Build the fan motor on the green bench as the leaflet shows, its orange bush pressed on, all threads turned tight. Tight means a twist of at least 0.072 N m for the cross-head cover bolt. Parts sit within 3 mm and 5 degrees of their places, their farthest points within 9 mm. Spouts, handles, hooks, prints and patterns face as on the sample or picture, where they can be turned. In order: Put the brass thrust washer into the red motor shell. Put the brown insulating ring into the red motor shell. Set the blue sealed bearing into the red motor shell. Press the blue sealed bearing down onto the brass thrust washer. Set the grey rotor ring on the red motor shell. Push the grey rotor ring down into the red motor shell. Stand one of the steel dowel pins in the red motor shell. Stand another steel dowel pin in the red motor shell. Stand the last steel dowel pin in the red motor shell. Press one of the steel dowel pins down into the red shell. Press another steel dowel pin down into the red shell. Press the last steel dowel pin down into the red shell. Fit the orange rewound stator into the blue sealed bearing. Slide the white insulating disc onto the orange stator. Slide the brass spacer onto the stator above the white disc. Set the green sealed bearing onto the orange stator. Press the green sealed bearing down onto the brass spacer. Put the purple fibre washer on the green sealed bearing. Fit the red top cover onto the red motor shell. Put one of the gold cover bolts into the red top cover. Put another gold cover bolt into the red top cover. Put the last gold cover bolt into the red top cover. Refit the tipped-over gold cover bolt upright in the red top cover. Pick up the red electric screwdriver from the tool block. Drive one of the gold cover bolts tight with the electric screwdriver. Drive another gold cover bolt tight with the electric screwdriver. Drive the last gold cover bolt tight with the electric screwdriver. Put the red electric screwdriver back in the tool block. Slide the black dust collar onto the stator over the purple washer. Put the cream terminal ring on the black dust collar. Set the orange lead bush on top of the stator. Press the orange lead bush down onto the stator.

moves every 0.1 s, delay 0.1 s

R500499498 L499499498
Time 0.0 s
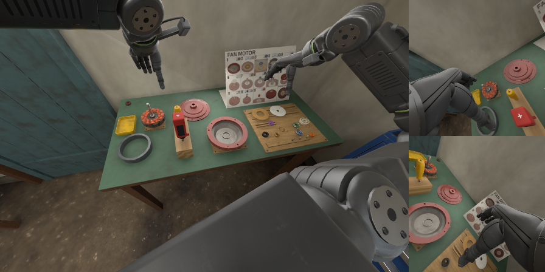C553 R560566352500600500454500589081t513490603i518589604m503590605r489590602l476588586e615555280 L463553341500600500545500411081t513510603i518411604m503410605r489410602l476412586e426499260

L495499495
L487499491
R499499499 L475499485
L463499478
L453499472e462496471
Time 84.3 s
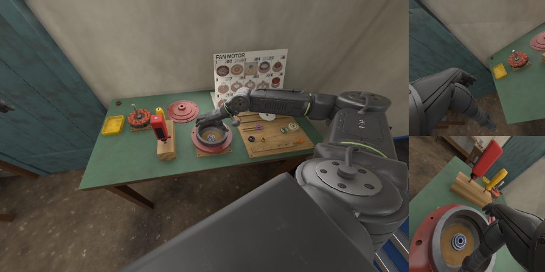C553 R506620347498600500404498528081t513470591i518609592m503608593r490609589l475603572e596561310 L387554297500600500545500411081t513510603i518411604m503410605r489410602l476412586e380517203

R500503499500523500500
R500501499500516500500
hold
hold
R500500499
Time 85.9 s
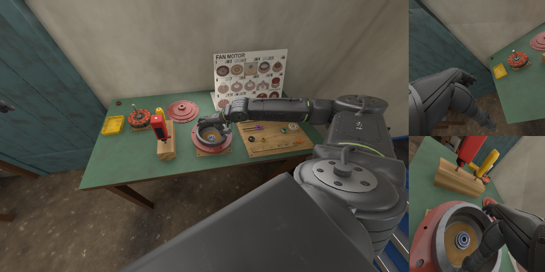C553 R506625347498600501413498550081t513470590i518609592m503610592r490609589l475603572e595563311 L387554297500600500545500411081t513510603i518411604m503410605r489410602l476412586e380517203

R501512499500501500500
R501512499
R501512499
Ri500499500m500498502
Rt500502502m499497502
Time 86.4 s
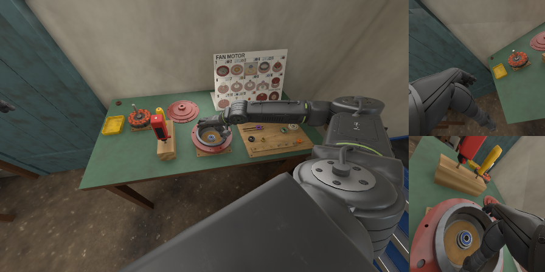C553 R506628347498600501414498551081t513470590i518609591m504611591r490609589l475603572e595564311 L387554297500600500545500411081t513510603i518411604m503410605r489410602l476412586e380517203

Rm499496502
Rt500502502
Rm499495503
R502504499500500500500
Rt500503502
Rt500503503m499494504
R502505499
R502507499m499493504
R502508499
R502510499i500499501
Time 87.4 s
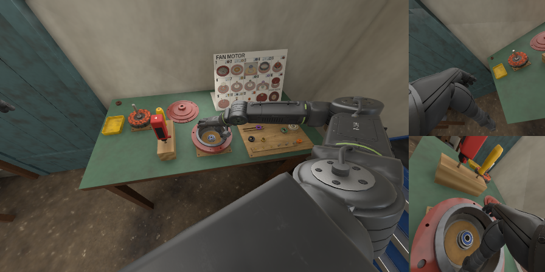C553 R506628347498600502414498551081t512470590i518608591m503611591r490609589l475603572e595564311 L387554297500600500545500411081t513510603i518411604m503410605r489410602l476412586e380517203

R502510499t500504503m499492504
R502511499
R502511499m500491504
R503511499t501504504
R503512499t502504504
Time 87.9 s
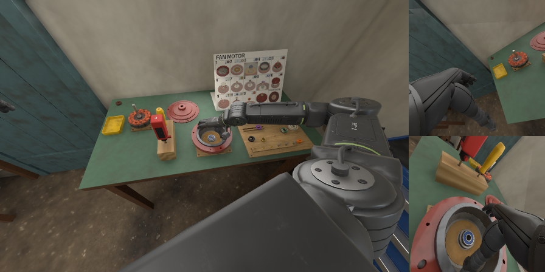C553 R506630347499600501414498550081t511469589i517608591m502610592r490609589l475603572e595565312 L387554297500600500545500411081t513510603i518411604m503410605r489410602l476412586e380517203

hold
Rm501490505
Rt502505504i501498501
Rm502490505
Rt502505504
R503510499t501504504m501496502r500495503l501497503
R502507499t501508507i500495503r500495504l501497504
R501504499t501513510i500492505m501495503
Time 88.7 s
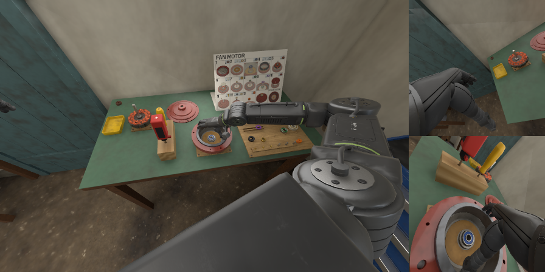C553 R506630348499600501414498550081t512469589i518608591m503610591r490607591l476600575e594565312 L387554297500600500545500411081t513510603i518411604m503410605r489410602l476412586e380517204

R501501499t501515510i500491505m500494503
R501499499t501515510
R501494499t501514509i500494504
R501489499t501510507i500497502r500504497l499504495
R500480500t501506504i500501500m500500501
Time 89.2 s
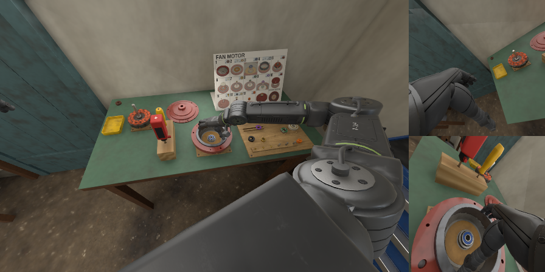C553 R506627347499600501414498551081t512481598i518601596m503605594r490607592l475602574e595564311 L387554297500600500545500411081t513510603i518411604m503410605r489410602l476412586e380517203

R500471499t501491494i500507496m500504499
R500468499i500507496
R500470498r500500499
R501480499
Rl500500501
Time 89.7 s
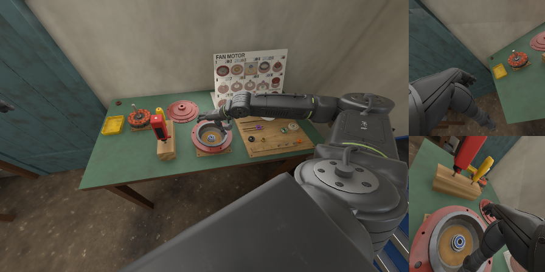C553 R506617347498600501414498551081t513471591i518608592m503609593r490609589l475604571e596561310 L387554297500600500545500411081t513510603i518411604m503410605r489410602l476412586e380517203

hold
R500499499
hold
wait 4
B500499496
B501494485
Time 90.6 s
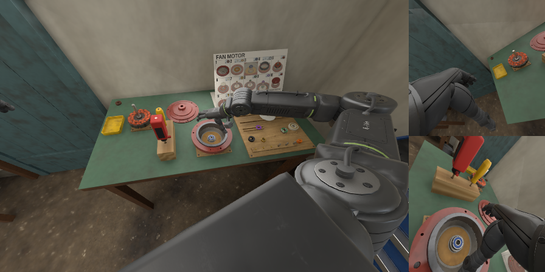C553 R506616347498600501414498551081t513471591i518608591m503609593r490609589l475604572e597560310 L387554297500600500545500411081t513510603i518411604m503410605r489410602l476412586e380517203

B503488469
B504482454
B504478442
B505475435
B505475432
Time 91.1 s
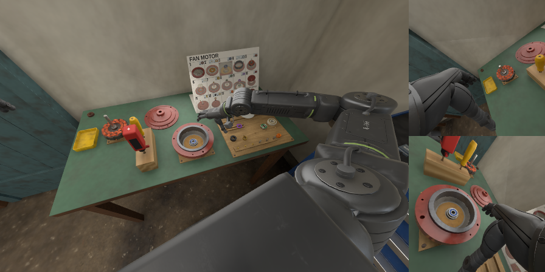C553 R506616347498600501414498551081t513471591i518608591m503609593r490609589l475604572e593560311 L387554297500600500545500411081t513510603i518411604m503410605r489410602l476412586e379517198

B504475434
B504477440
B504481450
B503487464
B501493480
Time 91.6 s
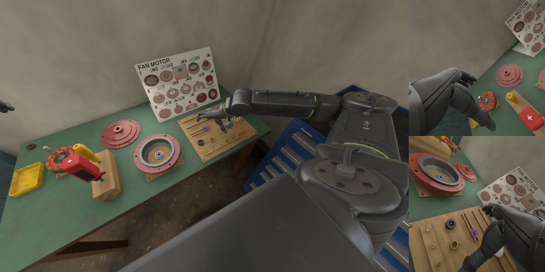C553 R506616346498600501414498551081t513471591i518608591m503609593r490609589l475604572e596560309 L387553297500600499545500411081t513510603i518411604m503410605r489410602l476412586e379517202

hold
hold
hold
hold
hold
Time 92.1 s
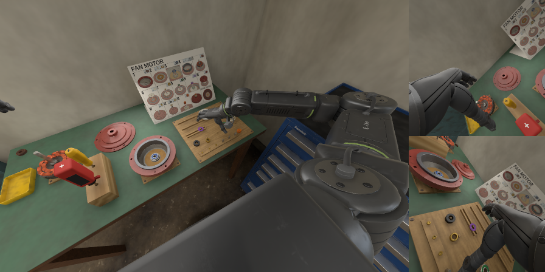C553 R506616347498600501414498551081t513471591i518608591m503609593r490609589l475604572e597560310 L387554297500600500545500411081t513510603i518411604m503410605r489410602l476412586e380517203

hold
hold
hold
hold
Rt500501501i499498502m500495502r500499501
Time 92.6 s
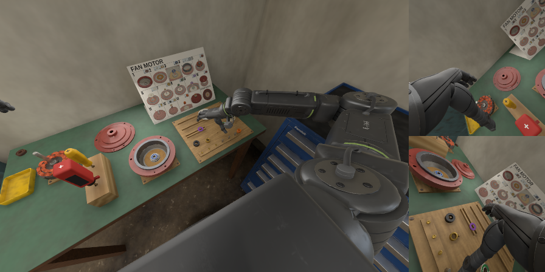C553 R506616347498600501414498551081t513471591i518608591m503608593r490609589l475604572e597560310 L387554297500600500545500411081t513510603i518411604m503410605r489410602l476412586e380517203

Rt500506505i497493506m500471505r499487505l500496505
Rt500512509i496486510m501441492r500447503l502470517
Rt502516510i497483510m502437472r502429479l506439507
Rt501513508i498487507m502458466r502443463l507435479
Rt500508504r503474464l505459463
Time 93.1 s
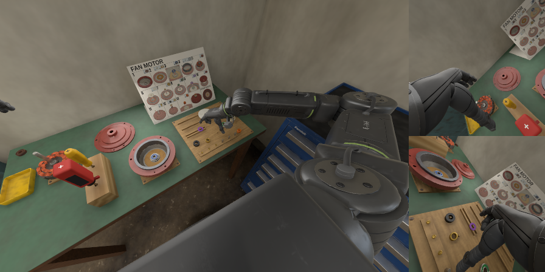C553 R506616347498600501414498551068t514486601i514592603m504541573r491539575l480546581e597560310 L387554297500600500545500411081t513510603i518411604m503410605r489410602l476412586e380517203

Rl502488471
Rm500499497l501499490
R501500499t499507502i499498501r500500497l501500496
R506503498500504500500t500512502i500492502
R512507496500509500500t500516501i500489501
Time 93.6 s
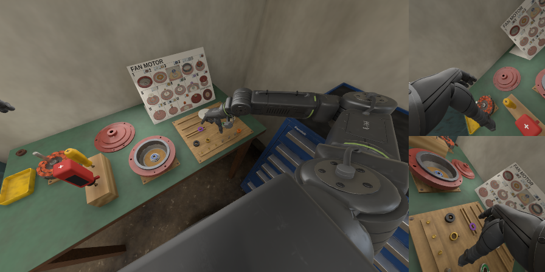C553 R507616346498600501415498553051t513497605i513584605m505537563r492534555l482533551e597560309 L387554297500600500545500411081t513510603i518411604m503410605r489410602l476412586e380517202

R518511495500515500500i500488501
R521514494500518500500t500509500i500489500
R523516494499519499500t500510500i500488500
R523518494499520499500t500514500i500489500
R522519494499520499500i500489500
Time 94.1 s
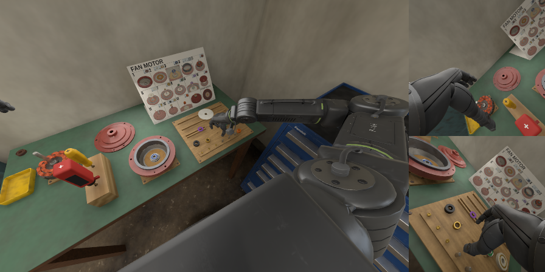C553 R516623345499600500431499573024t513515605i513566606m505537563r492534555l482533550e601560305 L387554297500600500545500411081t513510603i518411604m503410605r489410602l476412586e380517203

R521519494500519499500t500509500i500489500
R516518495500516500500t500502499i500494499m500500499
R512515497500511500500t502520494i503478493m500500498r500500499l500500498
R507510498500507500500t500502500i500497500m501500500r500500501l500500499
Rt501513496i502487496m500500499r500500499l500500499
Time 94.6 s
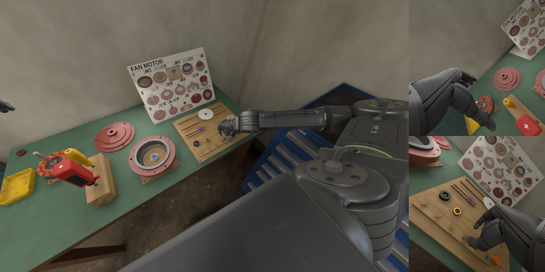C553 R521629343499600500445500584000t514530602i515548602m505537561r492534555l482533549e603560303 L387554297500600500545500411081t513510603i518411604m503410605r489410602l476412586e380517203

R501502499t499492502i498509503m500500501r500500501l500500501
hold
hold
Ri499503501
hold
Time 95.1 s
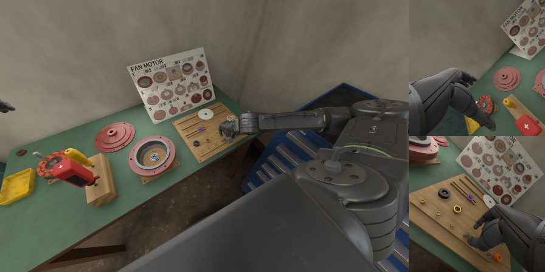C553 R521630343500600500446500584012t513522604i513556606m505537562r492534556l482533550e602560303 L387554297500600500545500411081t513510603i518411604m503410605r489410602l476412586e380517203

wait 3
R499506498
R499512498500499499500
R499515498
R499513498
R500508498500500500500
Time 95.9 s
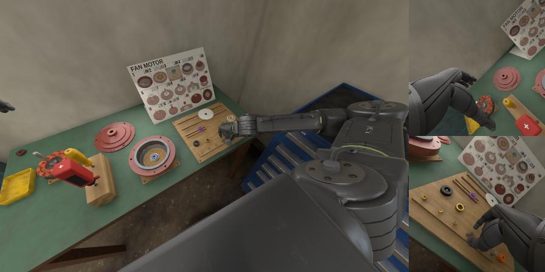C553 R521634343500600500446500584012t513522604i513556606m505537562r492534556l482533550e601562304 L387554297500600500545500411081t513510603i518411604m503410605r489410602l476412586e380517203

R500504499
hold
hold
hold
Rt500502501i500496500
Rt500504501i501494500
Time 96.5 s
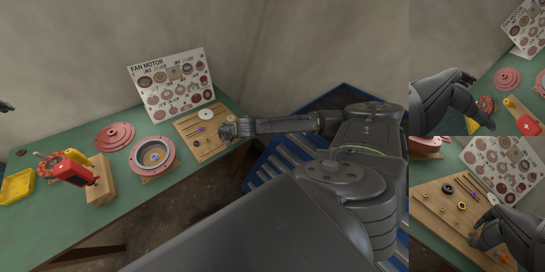C553 R521635343500600500446500584011t513522604i513555606m505537562r492534556l482533550e601563304 L387554297500600500545500411081t513510603i518411604m503410605r489410602l476412586e380517203

Rt500505500i501494500
Rt500506500i501493500
Rt499506500i500494500
Ri500494500
Rt500506500i501494499
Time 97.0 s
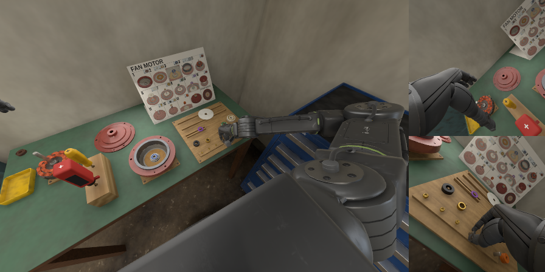C553 R521635343500600500446500584000t512529605i513547606m505537562r492534556l482533550e601563304 L387554297500600500545500411081t513510603i518411604m503410605r489410602l476412586e380517203

Rt501505498i501494498
Rt501507497i501492497m500500497r500500498l500500498
hold
Rr500500497
Rm500500497l501500498
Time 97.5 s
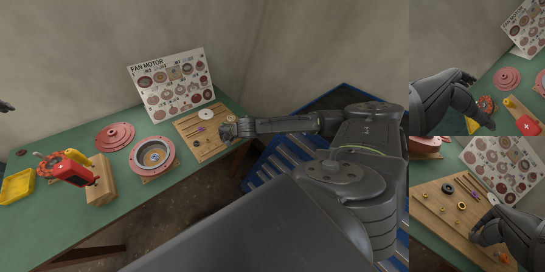C553 R521635343500600500446500584000t512530605i514546606m505537560r492534554l482533548e601563304 L387554297500600500545500411081t513510603i518411604m503410605r489410602l476412586e380517203

Rr500500498
hold
Rm500500498r500500498l500500498
R501494499
R501485499
R497474499
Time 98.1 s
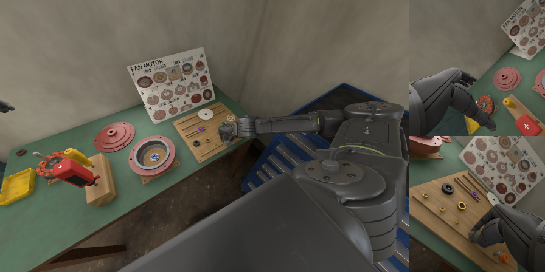C553 R521634343500600500446500584000t512530604i514546606m505537556r492534551l482533546e602562304 L387554297500600500545500411081t513510603i518411604m503410605r489410602l476412586e380517202

R489464499r500501499l500501499
R474465499
R455473499
R441484499e458525536
R433491500e445528540
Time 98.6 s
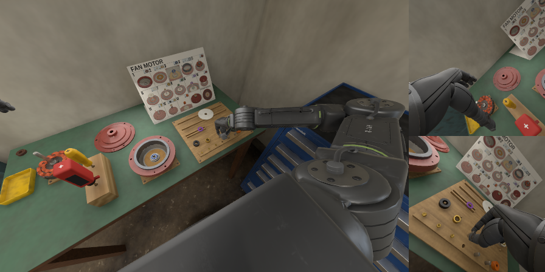C553 R508622343500600500446500584000t512530604i514546606m505537556r492535550l482534545e595565310 L387554297500600500545500411081t513510603i518411604m503410605r489410602l476412586e379517203

R430494499
R429496499
R429497498e431521529
R429497498e430508527
R432497498e431493525
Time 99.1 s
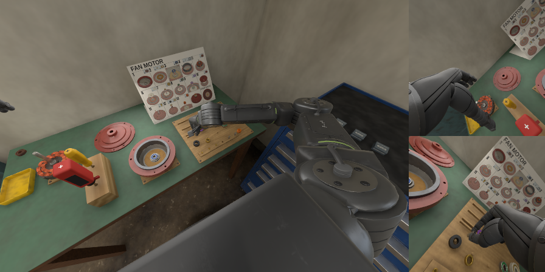C553 R482621343501600500446501584000t512530604i514546606m505537556r492535550l482534545e568574324 L387554297500600500545500411081t513510603i518411604m503410605r489410602l476412586e380517202

R436497498e433480522
R442498499e439475517
R449498500e447479511
R457500500
R464501500
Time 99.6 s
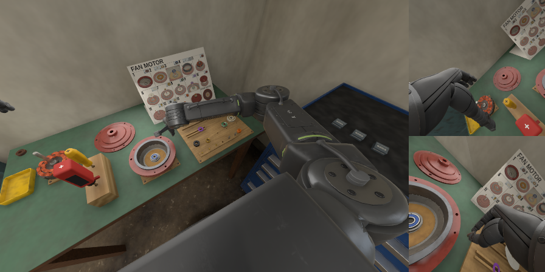C553 R457620343501600500446501584000t512530604i514546606m505537556r492535550l482534545e544567331 L387554297500600500545500411081t513510603i518411604m503410605r489410602l476412586e380517202

R472504500
R481506499
R488506499
hold
hold
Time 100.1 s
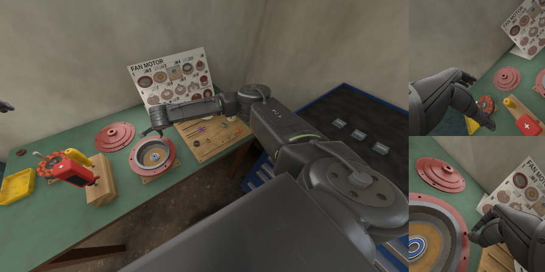C553 R447622343501600500446500584000t512530604i514546606m505537556r492535550l482534545e535569330 L387554297500600500545500411081t513510603i518411604m503410605r489410602l476412586e380517202

hold
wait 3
R503499500
hold
hold
hold
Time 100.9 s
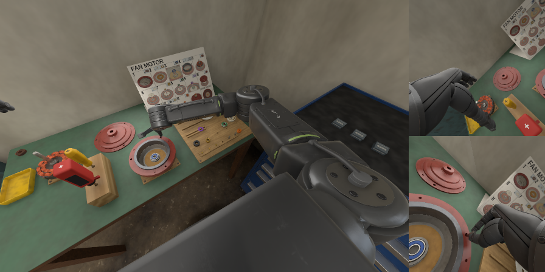C553 R447622343500600500446500584000t512530604i514546606m505537556r492535550l482534545e535569330 L387554297500600500545500411081t513510603i518411604m503410605r489410602l476412586e380517202

R501500500
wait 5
R500499499
R498498499
hold
hold
